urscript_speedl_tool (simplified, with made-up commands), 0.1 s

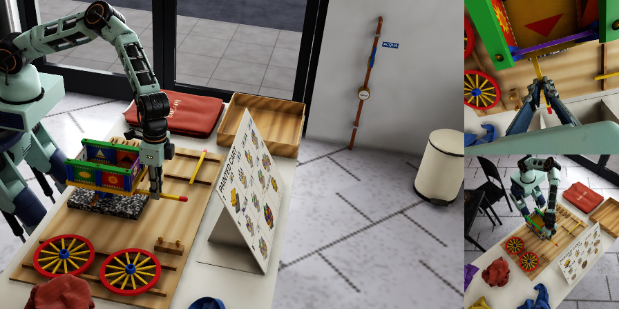R -153 960 1179, 1 100 -1, 19 0 98, 8. Base. Camera 1070, 4 57 82, 100 -7 0

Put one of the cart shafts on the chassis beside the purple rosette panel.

speedl(in_tool([0.024, -0.003, 0.000, 0.00, 0.00, 0.00]), a=5)
rq_move(255)
set_base([0.000, 0.000, 0.00])
